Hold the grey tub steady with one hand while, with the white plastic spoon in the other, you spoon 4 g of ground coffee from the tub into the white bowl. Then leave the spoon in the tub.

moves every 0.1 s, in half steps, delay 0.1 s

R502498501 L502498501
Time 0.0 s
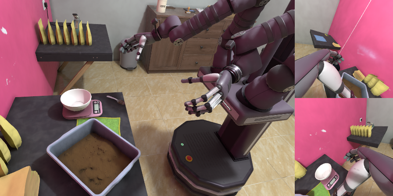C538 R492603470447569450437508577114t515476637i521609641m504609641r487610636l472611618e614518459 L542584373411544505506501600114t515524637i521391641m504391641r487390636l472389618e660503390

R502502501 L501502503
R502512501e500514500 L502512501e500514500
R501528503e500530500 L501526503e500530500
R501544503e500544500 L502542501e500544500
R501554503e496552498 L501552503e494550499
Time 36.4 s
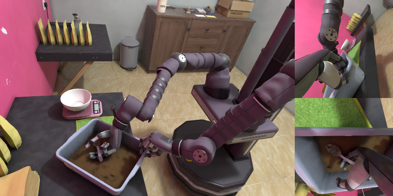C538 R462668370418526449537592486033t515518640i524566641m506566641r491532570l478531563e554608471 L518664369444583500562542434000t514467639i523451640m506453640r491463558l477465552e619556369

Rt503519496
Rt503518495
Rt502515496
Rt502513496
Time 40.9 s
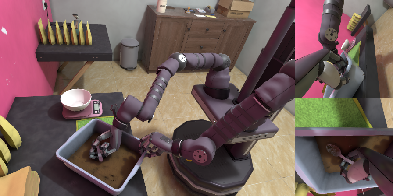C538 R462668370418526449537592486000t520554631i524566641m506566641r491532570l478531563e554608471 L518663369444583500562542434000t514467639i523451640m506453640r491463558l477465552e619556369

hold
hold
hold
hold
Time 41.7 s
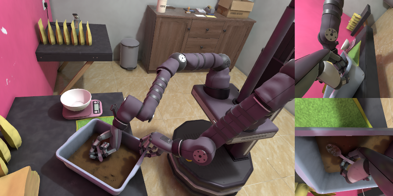C538 R462668370418526449537592486000t520554631i524566641m506566641r491532570l478531563e554608471 L518663369444583500562542434000t514467639i523451640m506453640r491463558l477465552e619556369

hold
hold
hold
hold
hold
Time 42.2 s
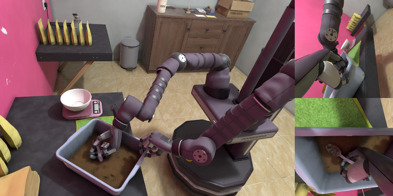C538 R462668370418526449537592486000t520554631i524566641m506566641r491532570l478531563e554608471 L518663369444583500562542434000t514467639i523451640m506453640r491463558l477465552e619556369

Ri498506500m498505500r500500496l500500496
hold
Ri498506500m498506500r500499496
Ri499507500m499506500r500498497l501499497
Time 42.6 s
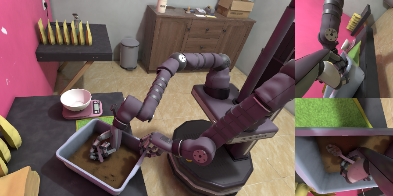C538 R462668370418526449537592486001t520554631i522570641m505570641r491532567l478532559e554608471 L518664369444583500562542434000t514467639i523451640m506453640r491463558l477465552e619556369

Rm500506500r500498497
Ri500504500m500505500r500499497
Rr500499497
hold
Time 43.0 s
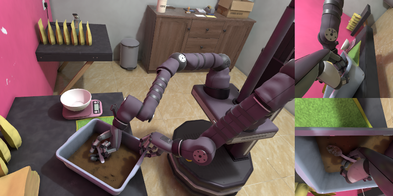C538 R462668370418526449537592486008t520554631i521577641m504577641r491530563l479531557e554608471 L518664369444583500562542434000t514467639i523451640m506453640r491463558l477465552e619556369

hold
hold
hold
hold
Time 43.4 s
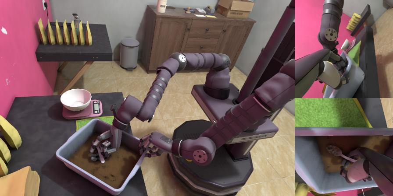C538 R462668370418526449537592486009t520554631i521578641m504578641r491530561l479531556e554608471 L518664369444583500562542434000t514467639i523451640m506453640r491463558l477465552e619556369

hold
Rt503515489
Rt503516489
Rt503513489
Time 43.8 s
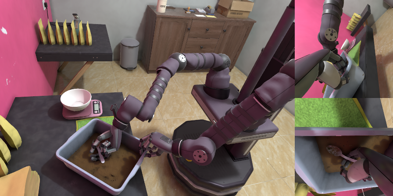C538 R462668370418526449537592486005t521558629i521578641m504578641r491530561l479531556e554608471 L518664369444583500562542434000t514467639i523451640m506453640r491463558l477465552e619556369

hold
hold
hold
Rt500500501
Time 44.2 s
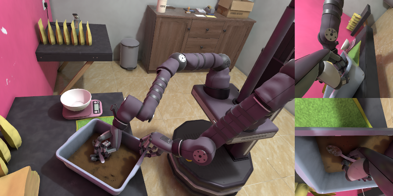C538 R462668370418526449537592486000t524571618i521578641m504578641r491530561l479531556e554608471 L518664369444583500562542434000t514467639i523451640m506453640r491463558l477465552e619556369

hold
hold
Rt500500501
hold
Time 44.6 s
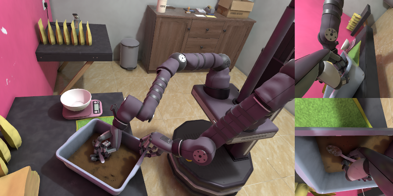C538 R462668370418526449537592486000t524571619i521578641m504578641r491530561l479531556e554608471 L518664369444583500562542434000t514467639i523451640m506453640r491463558l477465552e619556369

hold
hold
hold
hold
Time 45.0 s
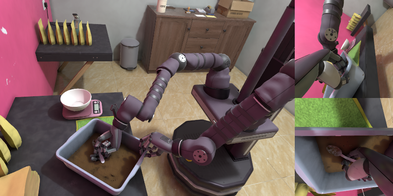C538 R462668370418526449537592486000t524571620i521578641m504578641r491530561l479531556e554608471 L518664369444583500562542434000t514467639i523451640m506453640r491463558l477465552e619556369

hold
hold
hold
hold
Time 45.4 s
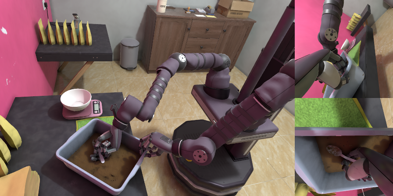C538 R462668370418526449537592486000t524571620i521578641m504578641r491530561l479531556e554608471 L518664369444583500562542434000t514467639i523451640m506453640r491463558l477465552e619556369

hold
hold
hold
hold
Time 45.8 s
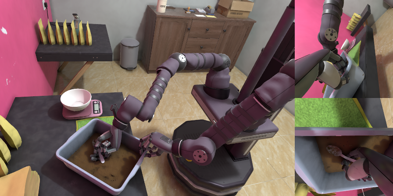C538 R462668370418526449537592486000t524571620i521578641m504578641r491530561l479531556e554608471 L518664369444583500562542434000t514467639i523451640m506453640r491463558l477465552e619556369

hold
hold
hold
hold
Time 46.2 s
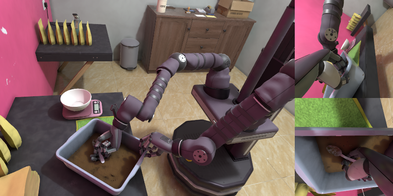C538 R462668370418526449537592486000t524571620i521578641m504578641r491530561l479531556e554608471 L518664369444583500562542434000t514467639i523451640m506453640r491463558l477465552e619556369

hold
hold
hold
hold
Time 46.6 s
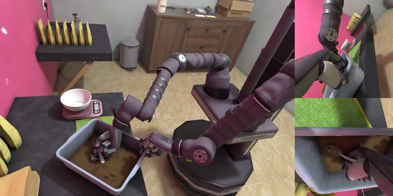C538 R462668370418526449537592486000t524571620i521578641m504578641r491530561l479531556e554608471 L518664369444583500562542434000t514467639i523451640m506453640r491463558l477465552e619556369

hold
hold
hold
hold
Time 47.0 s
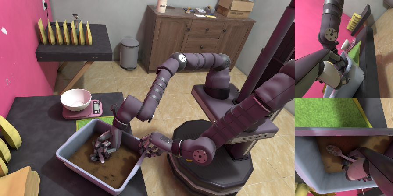C538 R462668370418526449537592486000t524571620i521578641m504578641r491530561l479531556e554608471 L518664369444583500562542434000t514467639i523451640m506453640r491463558l477465552e619556369

hold
hold
hold
hold
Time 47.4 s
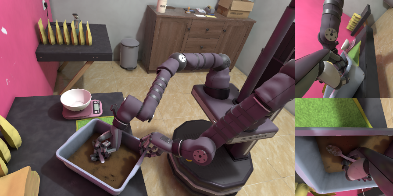C538 R462668370418526449537592486000t524571620i521578641m504578641r491530561l479531556e554608471 L518664369444583500562542434000t514467639i523451640m506453640r491463558l477465552e619556369

hold
hold
hold
hold
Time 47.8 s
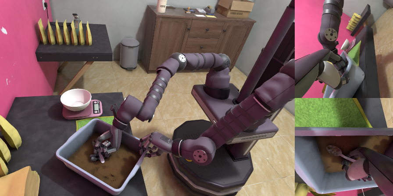C538 R462668370418526449537592486000t524571620i521578641m504578641r491530561l479531556e554608471 L518664369444583500562542434000t514467639i523451640m506453640r491463558l477465552e619556369

hold
hold
hold
hold
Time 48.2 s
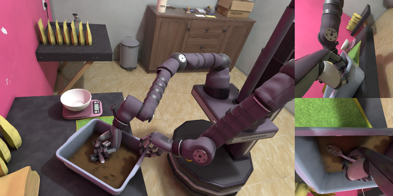C538 R462668370418526449537592486000t524571620i521578641m504578641r491530561l479531556e554608471 L518664369444583500562542434000t514467639i523451640m506453640r491463558l477465552e619556369

hold
hold
hold
hold
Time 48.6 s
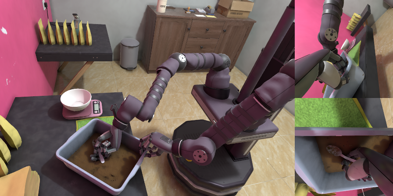C538 R462668370418526449537592486000t524571620i521578641m504578641r491530561l479531556e554608471 L518664369444583500562542434000t514467639i523451640m506453640r491463558l477465552e619556369

hold
hold
hold
Lt497485495i497512494m500504498
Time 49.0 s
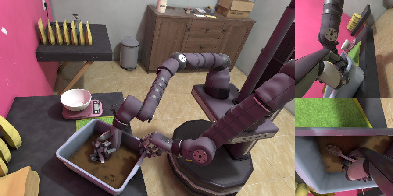C538 R462668370418526449537592486000t524571620i521578641m504578641r491530561l479531556e554608471 L518664369444583500562542434000t514467639i523451640m506453640r491463558l477465552e619556369

hold
hold
hold
hold
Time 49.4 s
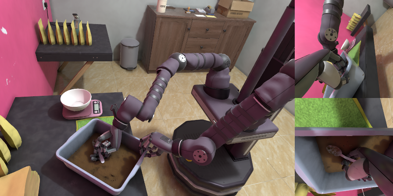C538 R462668370418526449537592486000t524571620i521578641m504578641r491530561l479531556e554608471 L518664369444583500562542433000t514467639i523451640m506453640r491463558l477465552e619556369

hold
hold
hold
hold
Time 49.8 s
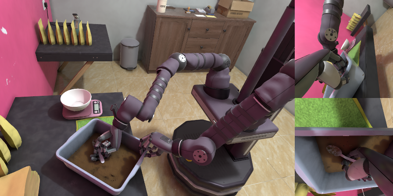C538 R462668370418526449537592486000t524571620i521578641m504578641r491530561l479531556e554608471 L518664369444583500562542433000t514467639i523451640m506453640r491463558l477465552e619556369

hold
hold
hold
hold
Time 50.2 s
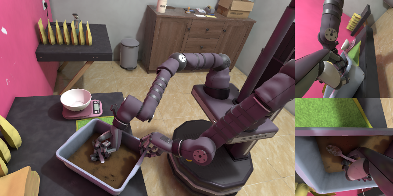C538 R462668370418526449537592486000t524571620i521578641m504578641r491530561l479531556e554608471 L518664369444583500562542433000t514467639i523451640m506453640r491463558l477465552e619556369

hold
hold
hold
hold
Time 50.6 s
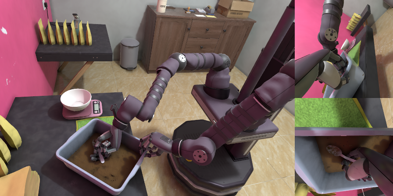C538 R462668370418526449537592486000t524571620i521578641m504578641r491530561l479531556e554608471 L518664369444583500562542433000t514467639i523451640m506453640r491463558l477465552e619556369

hold
hold
hold
hold
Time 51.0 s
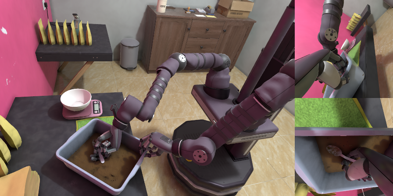C538 R462668370418526449537592486000t524571620i521578641m504578641r491530561l479531556e554608471 L518664369444583500562542433000t514467639i523451640m506453640r491463558l477465552e619556369

hold
hold
hold
hold
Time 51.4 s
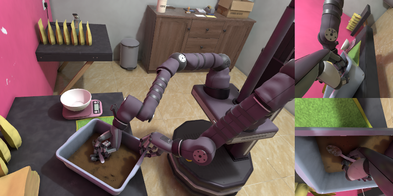C538 R462668370418526449537592486000t524571620i521578641m504578641r491530561l479531556e554608471 L518664369444583500562542433000t514467639i523451640m506453640r491463558l477465552e619556369

hold
hold
hold
hold
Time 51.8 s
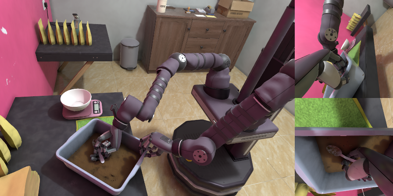C538 R462668370418526449537592486000t524571620i521578641m504578641r491530561l479531556e554608471 L518664369444583500562542433000t514467639i523451640m506453640r491463558l477465552e619556369

hold
hold
hold
hold
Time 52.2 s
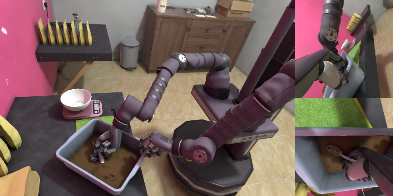C538 R462668370418526449537592486000t524571620i521578641m504578641r491530561l479531556e554608471 L518664369444583500562542433000t514467639i523451640m506453640r491463558l477465552e619556369

hold
hold
hold
hold
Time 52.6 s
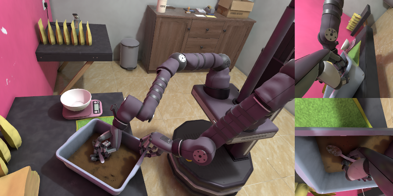C538 R462668370418526449537592486000t524571620i521578641m504578641r491530561l479531556e554608471 L518664369444583500562542433000t514467639i523451640m506453640r491463558l477465552e619556369

hold
hold
hold
hold
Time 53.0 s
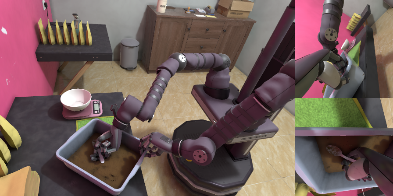C538 R462668370418526449537592486000t524571620i521578641m504578641r491530561l479531556e554608471 L518664369444583500562542433000t514467639i523451640m506453640r491463558l477465552e619556369

hold
hold
hold
hold
